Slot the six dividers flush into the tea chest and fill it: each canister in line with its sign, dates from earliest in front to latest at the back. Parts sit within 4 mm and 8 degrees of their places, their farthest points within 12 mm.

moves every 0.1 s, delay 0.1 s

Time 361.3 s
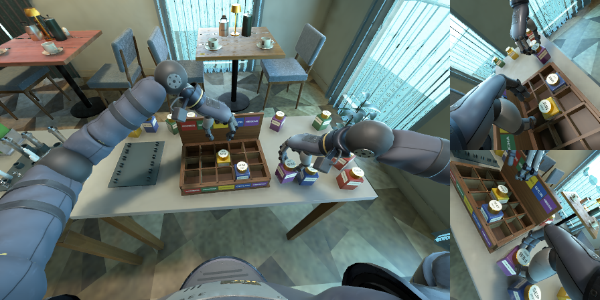C550 R552607326500600500443500582030t515525624i524568626m507569625r490540560l479540554e635559263 L496596346500600503401501488040t514481624i524426625m507426626r490458559l478460553e411580303 E495551

R465471505500507500500r500501498l500501498 L477475535502482500500
R458488506500508500500 L475484539502482501500r500501505l501501504
R458503506500508500500 L474491541502482501500r500500502
R468511504500506500500r500501499l500501499e473513537 L474499541502482501500
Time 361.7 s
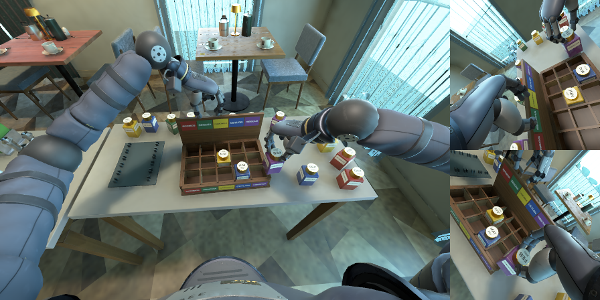C550 R537598328500600500452500587030t515525624i524568626m507569626r490541557l478541552e627563281 L486586361499600506407501463042t515482624i524425625m507425626r490460565l479461559e410572305 E495551

R480512502500505500500 L474504540502482502500
R492508501 L475511539502482502500
R498503500r499501499 L476516539502483502500e502497501
L477523537502483502500
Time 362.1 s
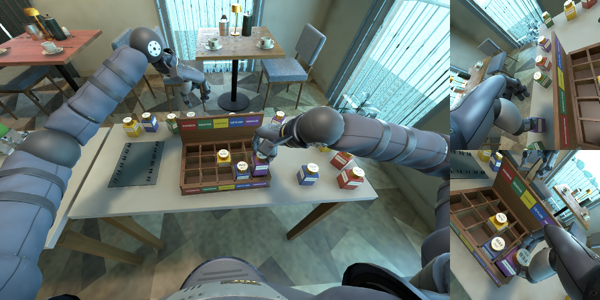C550 R529602329500600500457500590030t515525624i524568626m507569626r490542556l478542551e619567292 L473590381494600507423500437042t515482624i524425625m507425626r490460566l479461559e411569306 E495551

L479528534502482502500
L483534528502483502500
L488536521502485502500
L493531512502489501500
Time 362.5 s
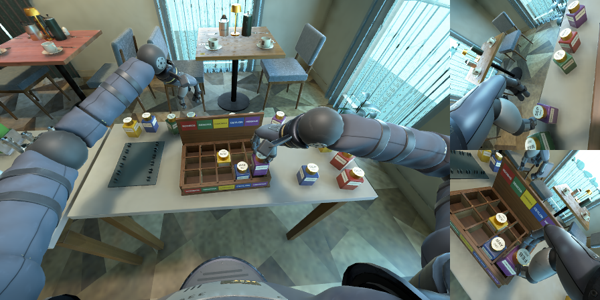C550 R529602329500600500457500590030t515525624i524568626m507569626r489543556l478542551e619567292 L465603394490599507441500419042t515482624i524425625m507425626r490460566l479461559e414572307 E495551

L498523505501492501500
L500513502501496501500
hold
hold
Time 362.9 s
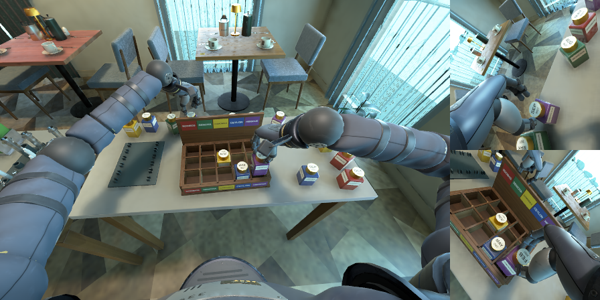C550 R529602329500600500457500590030t515525624i524568626m507569626r489543556l478542551e619567292 L465610396488599507447500415042t515482624i524425625m507425626r490460566l479461559e415575306 E495551

L500499499
R500500499 L500501499
R501504499501500500500 L500507499
R501509500502499500500 L499514500
R501512500 L499516500
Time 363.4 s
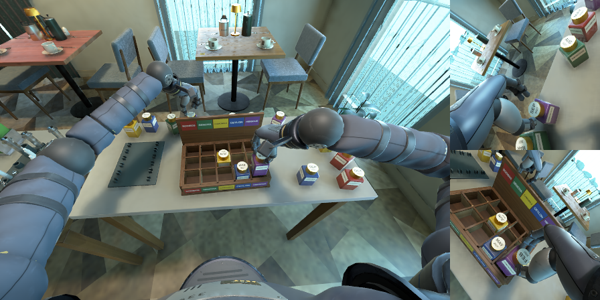C550 R529604329500600501457499590030t515525624i524568626m507569626r489543556l478542551e619568291 L465612396488599508447500415042t515482624i524425625m507425626r490460566l479461559e415577306 E495551

R500514500 L500515500t500495500i500504500m500505500
R500517500 L500510500m500506500
R500520500 L500506499t500495500i500504500m500506500
R500516500 Lt500495500i500504500m500506500
